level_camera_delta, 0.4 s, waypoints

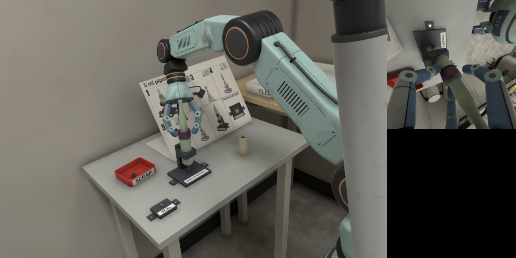R -71 432 831, 7 87 -50, 12 -50 -86, 49, tips 0 -33 147, 28 17 147, -28 16 147. Base. Camera 1351, -4 46 89, 100 10 0

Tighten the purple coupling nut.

R500500500500500500487t500505500i494496500m506496500 B500500500
